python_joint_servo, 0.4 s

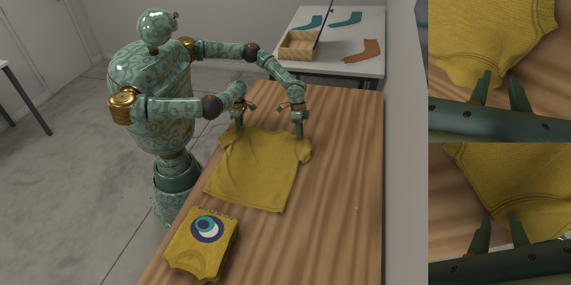R joints 88 -24 -110 70 -121 90 69, 344 173 29, 1 -6 -100, 1 -100 6, 30. L joints 90 28 -108 59 -86 56 9, 641 179 33, 20 -34 -92, 3 94 -34, 30. Torso joints 307. Base. Camera 785 -870 947, -38 65 -66, 91 40 -13
right.servo_j([1.538, -0.418, -1.918, 1.218, -2.107, 1.571, 1.208])
right.gripper.move(0.030)
left.servo_j([1.565, 0.486, -1.880, 1.027, -1.495, 0.973, 0.159])
left.gripper.move(0.030)
torso.move(0.307)
base.move(0.000, 0.000, 0.000)

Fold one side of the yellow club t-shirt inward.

right.servo_j([1.593, -0.416, -1.884, 1.249, -2.084, 1.605, 1.206])
left.servo_j([1.616, 0.525, -1.884, 1.079, -1.501, 1.011, 0.165])
